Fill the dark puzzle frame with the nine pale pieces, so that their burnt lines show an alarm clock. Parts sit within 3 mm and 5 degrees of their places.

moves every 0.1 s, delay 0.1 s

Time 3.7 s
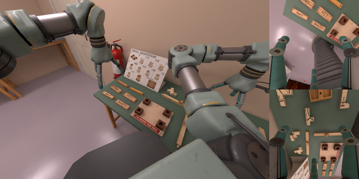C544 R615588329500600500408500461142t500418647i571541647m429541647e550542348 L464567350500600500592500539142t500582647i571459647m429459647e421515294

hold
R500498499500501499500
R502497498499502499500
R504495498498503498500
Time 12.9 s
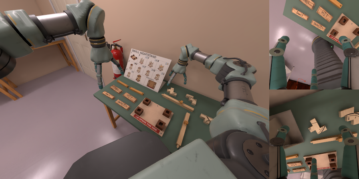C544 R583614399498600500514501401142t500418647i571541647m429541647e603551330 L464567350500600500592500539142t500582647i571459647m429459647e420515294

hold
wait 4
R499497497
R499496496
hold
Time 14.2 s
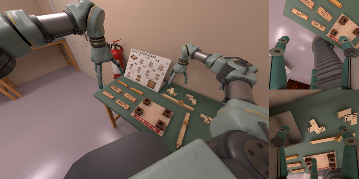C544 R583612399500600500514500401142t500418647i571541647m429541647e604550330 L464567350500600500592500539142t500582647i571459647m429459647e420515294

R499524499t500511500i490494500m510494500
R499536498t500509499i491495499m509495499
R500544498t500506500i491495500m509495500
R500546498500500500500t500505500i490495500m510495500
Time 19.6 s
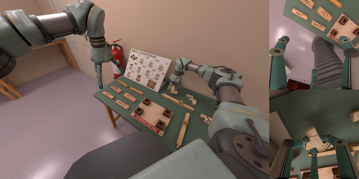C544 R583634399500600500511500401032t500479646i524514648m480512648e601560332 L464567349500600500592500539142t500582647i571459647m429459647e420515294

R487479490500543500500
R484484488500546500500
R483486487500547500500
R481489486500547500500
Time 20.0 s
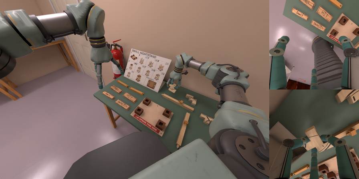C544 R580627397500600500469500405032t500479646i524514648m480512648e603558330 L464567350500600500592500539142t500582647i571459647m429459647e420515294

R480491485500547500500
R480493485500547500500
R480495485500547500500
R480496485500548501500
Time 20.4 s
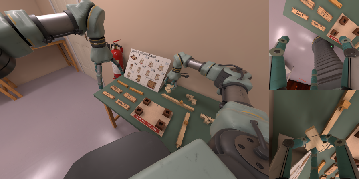C544 R574624393500600500426500433032t500479646i524514648m480512648e605558329 L464567350500600500592500539142t500582647i571459647m429459647e420515294

R480497485500548501500
R480498484499548500500
R480498485500547500500
R480498485500547500500
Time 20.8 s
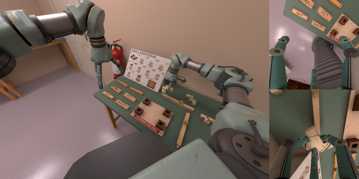C544 R568624388500600500402500480032t500479646i524514648m480512648e605560328 L464567350500600500592500539142t500582647i571459647m429459647e420515294

R480498485500547500500
R481498486500543500500
R484498488500538500500
R489498491500526500500
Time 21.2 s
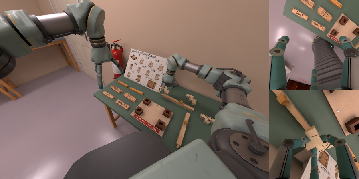C544 R562624384500600500405500530032t500479646i524514648m480512648e605562328 L464567350500600500592500539142t500582647i571459647m429459647e420515294

hold
hold
hold
hold
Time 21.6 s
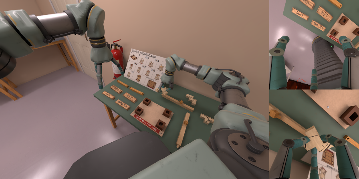C544 R559623382500600500414500551032t500479646i524514648m480512648e605563328 L464567350500600500592500539142t500582647i571459647m429459647e420515294

hold
B498499499
B492494496
B483488491
B474481486
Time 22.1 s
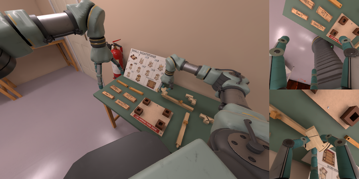C545 R559624382500600500414500551032t500479646i524514648m480512648e606563328 L465567349500600499592500539142t500582647i571459647m429459647e422515294

B466475482
B459470478
B453466475
B449463472
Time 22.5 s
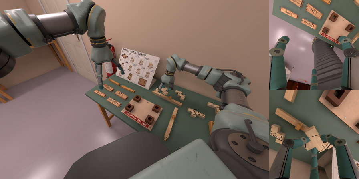C544 R560623382500600500414500551032t500479646i524514648m480512648e607563327 L465567349500600500592500539142t500582647i571459647m429459647e421515294

B446462471
B444461470
B444460470
B446461471
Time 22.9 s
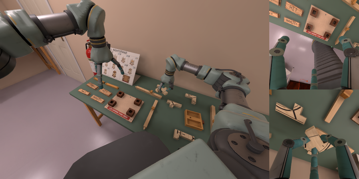C544 R559624382500600500414500551032t500479646i524514648m480512648e605563328 L465567349500600500592500539142t500582647i571459647m429459647e420515294

B449464473
B453467475
B459471478
B466476482
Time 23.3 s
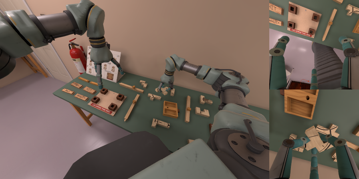C544 R558624382499600500414499551032t500479646i524514648m480512648e604563329 L464567350499600500592501539142t500582647i571459647m429459647e419515295

B475482486
B484488491
B492494496
B495495497
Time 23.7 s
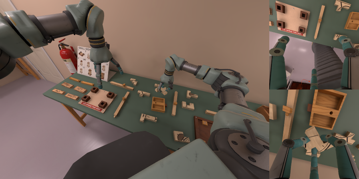C544 R558623383499600500414499551032t500479646i524514648m480512648e603563330 L463567350500600500592500539142t500582647i571459647m429459647e418515295

B493490494
B486481490
B478472485
B471464480
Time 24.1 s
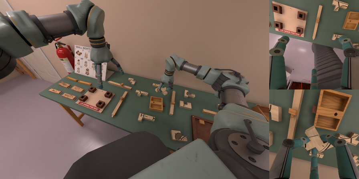C545 R560623382500600500414501551032t500479646i524514648m480512648e608563327 L465567349501600499592500539142t500582647i571459647m429459647e424515294

B466458477
B462453474
B459450472
B457448471
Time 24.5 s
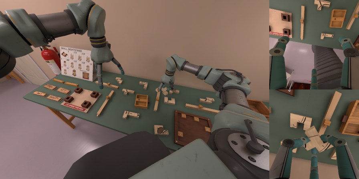C544 R559623382500600500414500551032t500479646i524514648m480512648e606563328 L465566349500600500592500539142t500582647i571459647m429459647e421515294

B456447470
B457448470
B458450471
B461453474
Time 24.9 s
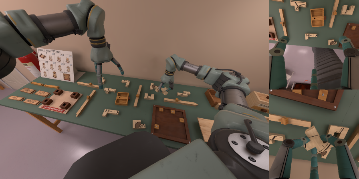C544 R559624382500600500414500551032t500479646i524514648m480512648e605563328 L464567349500600500592500539142t500582647i571459647m429459647e420515294

B466457476
B471464480
B477471484
B483479489
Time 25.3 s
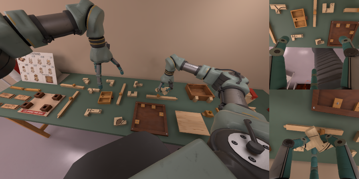C544 R558624382499600500414499551032t500479646i524514648m480512648e603563329 L463567350499600500592501539142t500582647i571459647m429459647e419515295

B491488493
hold
hold
hold
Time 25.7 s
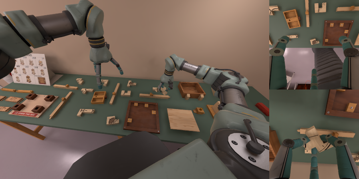C544 R558624383499600500414499551032t500479646i524514648m480512648e603563329 L463567350500600500592501539142t500582647i571459647m429459647e418515295

hold
hold
hold
hold
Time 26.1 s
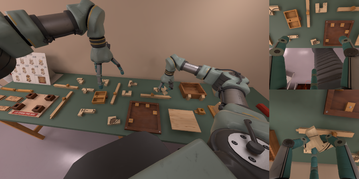C544 R559623382500600500414500551032t500479646i524514648m480512648e606563328 L465567349500600500592500539142t500582647i571459647m429459647e421515294

hold
hold
R494498494500497500500 L494502494
R489498487500494500500 L488505488500499500500
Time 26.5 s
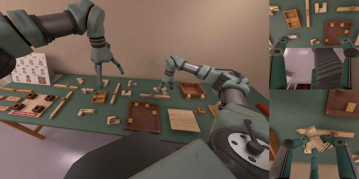C544 R559624382500600500414500551032t500479646i524514648m480512648e605563328 L464567350500600500592500539142t500582647i571459647m429459647e420515294

R477498475500487501500 L475511478500498500500
R464498464500481501500 L461517468500496500500
R452498454500475501500 L449522460500495500500
R444498448499472501500 L442526454500495500500
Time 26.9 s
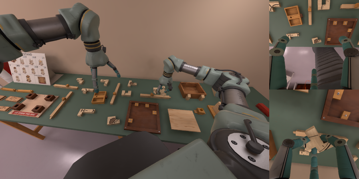C544 R553624376499600500409499541032t500479646i524514648m480512648e605563328 L458570344500600500591501541142t500582647i571459647m429459647e411517291

R441498444499470502500 L439528451500495500500
R440498443499469502500 L438529450500495500500
R441499443500468503500 L438529450500495500500
R441500443500468502500 L438529450500494500500
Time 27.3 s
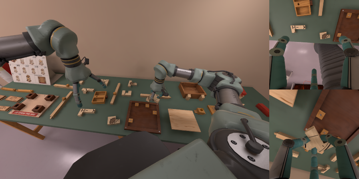C544 R535623360498600499400498510032t500479646i524514648m480512648e601565331 L440579330500600500589500546142t500582647i571459647m429459647e391522279

R442507444500468502500 L438529450500494500500
R445515447500470502500 L438529450500494500500
R457526458500475502500 L438530450499495500500
R472533471500482502500 L438530450499495500500
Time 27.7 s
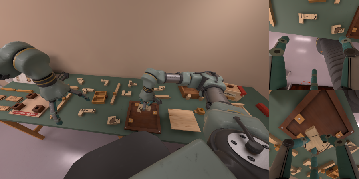C544 R517626342497600498403496475032t500479646i524514648m480512648e589569338 L420589315500600501586500552142t500582647i571459647m429459647e373529262

R486531484 L438529450500495500500
R495524493 L439528451500494500500
Re498506499 L443527453500495500500
L448525457500495500500
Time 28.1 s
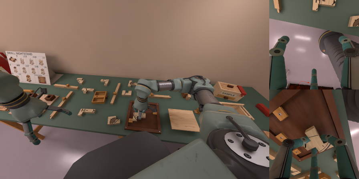C544 R509635335495600497409495460032t500479646i524514648m480512648e582576339 L400598299500600500582499557142t500582647i571459647m429459647e362536239

L459520466
R501500500 L471513476500497501500
L484507487
L493502494
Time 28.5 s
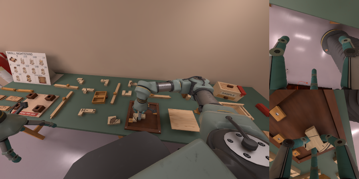C544 R509637336495600497409495460032t500479646i524514648m480512648e583577340 L385606288501600501580499560142t500582647i571459647m429459647e359542222

hold
hold
hold
hold
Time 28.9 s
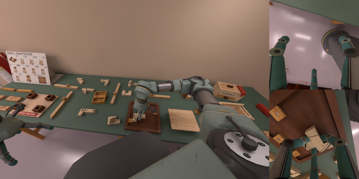C544 R509637336495600497409495460032t500479646i524514648m480512648e582577339 L383607286500600500579500561142t500582647i571459647m429459647e358543220

hold
L502498499
R502499500 L503497499
hold
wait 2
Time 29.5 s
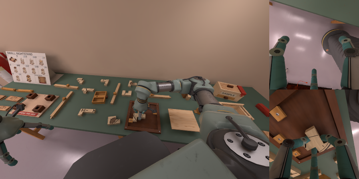C544 R510637336495600497409495460032t500479646i524514648m480512648e583577339 L383607286500600500579500561142t500582647i571459647m429459647e358542220

hold
R501500499
R501502499
R501504499
R501505499
R500505499
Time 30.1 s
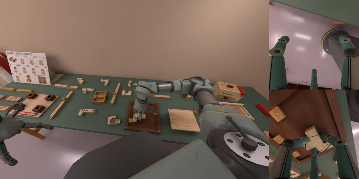C544 R510638336495600497409495460032t500479646i524514648m480512648e583577339 L383606286500600500579500561142t500582647i571459647m429459647e358542220

R500505499
R500505499
R500505499
R500505500
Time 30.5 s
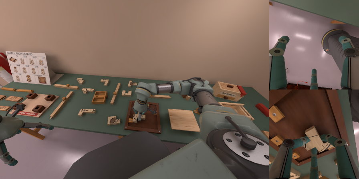C544 R510640336495600497409495460032t500479646i524514648m480512648e583578339 L383606286500600500579500561142t500582647i571459647m429459647e358542220

R500504500
hold
hold
hold
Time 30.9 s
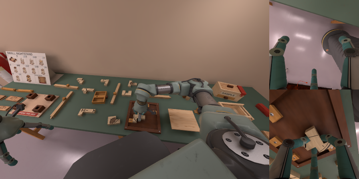C544 R509642336495600497409495460032t500479646i524514648m480512648e582579338 L383606286500600500579500561142t500582647i571459647m429459647e358542220

Rt500495500i504503500m494504500
Rt500492500i507504500m495503500
Rt500492500m495503499
Rm495503500
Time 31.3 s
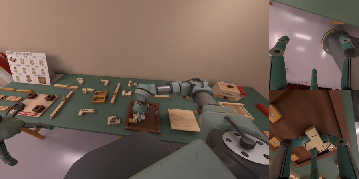C544 R509642336495600497409495460042t500474646i528516648m477514648e582579338 L383606286500600500579500561142t500582647i571459647m429459647e358542220

Rt500500501i500500499m498501499
Rt500502500
Rt500503500
Rt500502500
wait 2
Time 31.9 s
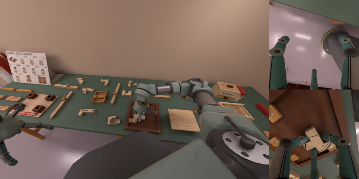C544 R509642336495600497409495460044t500474646i529517647m474515647e582579338 L383606286500600500579500561142t500582647i571459647m429459647e358542220

hold
R501492499
R501484500
R504469504
R510458511500501500500
R522457526500503500500
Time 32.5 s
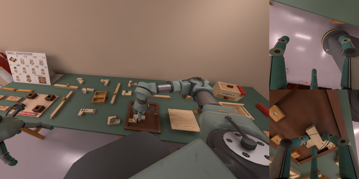C544 R509638336495600497409495460044t500474646i529517647m474515647e583577339 L383606286500600500579500561142t500582647i571459647m429459647e358542220

R533465541500505499500
R542478554500507499500
R547489560500507499500
R549495562500507499500
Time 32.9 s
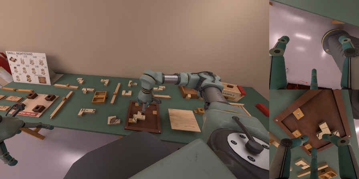C544 R518627347496600498407495464044t500474646i529517647m474515647e590568338 L383606286500600500579500561142t500582647i571459647m429459647e358542220

R550498563501507498500
R550498563501508498500
R549499563501508498500
R549499562501508498500
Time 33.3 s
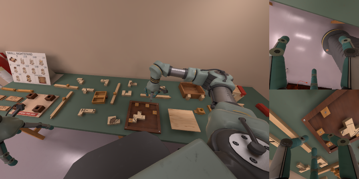C544 R533626368497600498404497471044t500474646i529517647m474515647e597565335 L383606286500600500579500561142t500582647i571459647m429459647e358542220

R549499562502507498500
R549501562502507498500
R548504561502507498500
R543514554501507499500
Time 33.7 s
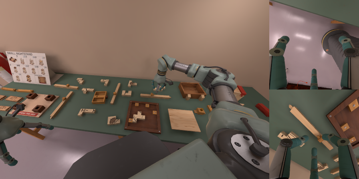C544 R549626388499600499402498480044t500474646i529517647m474515647e596563335 L383606286500600500579500561142t500582647i571459647m429459647e358542220

R535523544501506499500
R523527528
R512524514
R504515504
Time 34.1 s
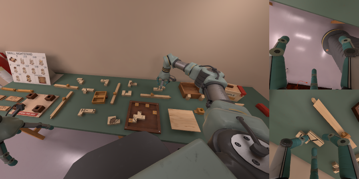C544 R561632404499600499401499486044t500474646i529517647m474515647e589565339 L383606286500600500579500561142t500582647i571459647m429459647e358542220

R501507500
hold
hold
hold
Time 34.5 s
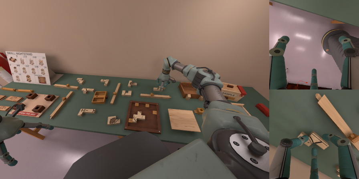C544 R562636405500600500401500487044t500474646i529517647m474515647e587567340 L383606286500600500579500561142t500582647i571459647m429459647e358542220

hold
Rt500498500i494496500m493503500
hold
Ri494496500
Ri495498500
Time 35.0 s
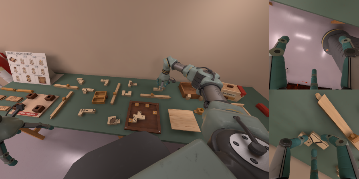C544 R562636405500600500401500487046t500472646i525514647m469518647e587567340 L383606286500600500579500561142t500582647i571459647m429459647e358542220

hold
Ri498499500
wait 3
R500502499
R500506499
